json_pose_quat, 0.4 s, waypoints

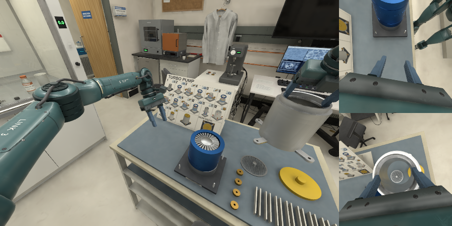R 558 -332 354, 41 -14 -90, -34 -94 -1, 87. L 566 155 180, -27 -38 -89, -82 57 0, 50. Base. Head 11 34. Camera 117 17 547, 81 16 -57, 20 -98 0
{"right": {"position": [0.558, -0.332, 0.354], "rotation": [0.033, 0.960, -0.171, 0.217], "gripper": 0.087}, "left": {"position": [0.566, 0.155, 0.180], "rotation": [0.212, 0.450, -0.861, 0.111], "gripper": 0.050}, "base": [0.000, 0.000, 0.000], "head": [0.200, 0.601]}

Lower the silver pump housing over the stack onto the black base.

{"right": {"position": [0.525, -0.269, 0.389], "rotation": [0.032, 0.960, -0.169, 0.219], "gripper": 0.104}, "left": {"position": [0.565, 0.156, 0.180], "rotation": [0.211, 0.450, -0.861, 0.111]}}
